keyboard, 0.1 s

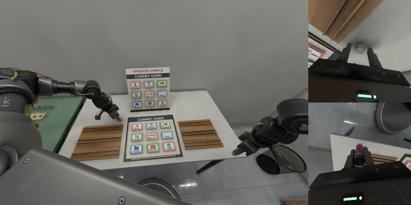R 417 534 175, 0 100 0, -87 0 -48, 25. L -262 621 435, 17 98 13, -63 0 78, 49. Base. Head 16 47. Camera 638, 0 73 68, 100 0 0

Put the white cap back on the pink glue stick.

R> x25
